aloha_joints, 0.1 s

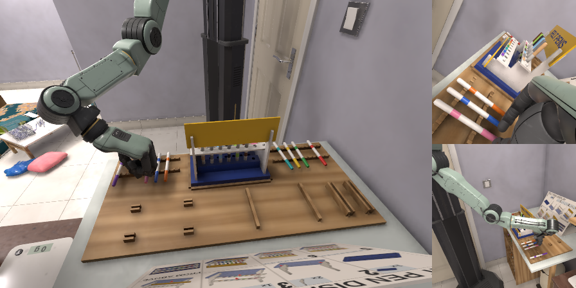R joints -40 37 46 37 -96 -115, 430 445 58, -1 8 -100, -89 45 4, 3, tips 19 40 149, 21 72 150, 7 53 90, -13 49 79. Torso joints 788. Base. Camera 453 913 489, -39 -68 -62, -86 51 -1
[-0.690, 0.646, 0.804, 0.654, -1.677, -2.008, 0.02, 0.019, 0.040, 0.149, 0.021, 0.072, 0.150, 0.007, 0.053, 0.090, -0.013, 0.049, 0.079, 0.788, 0.000, 0.000, 0.000]

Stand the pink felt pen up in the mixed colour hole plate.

[-0.694, 0.661, 0.753, 0.643, -1.650, -2.033, 0.02, 0.019, 0.041, 0.149, 0.021, 0.072, 0.150, 0.007, 0.053, 0.090, -0.013, 0.049, 0.079, 0.788, 0.000, 0.000, 0.000]
